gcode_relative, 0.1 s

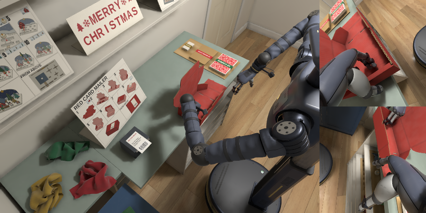R 288 -297 926, -7 -8 -99, 64 76 -11, 96, tips 16 -12 123, 24 106 124, 6 106 125, -10 40 66, -21 39 60. L 484 22 893, 2 15 -99, 14 98 15, 48, tips 15 -12 124, 24 -74 126, 7 -75 125, -10 -41 60, -22 -40 55. Base. Camera 268 816 2033, 29 -53 -79, -88 -48 0

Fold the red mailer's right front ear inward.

T2 G91 G1 X-1.3 Y-1.7 Z0.0 A0.0 B0.0 C0.0 S49.7
T2 M100 (little) -0.4 1.0 1.8
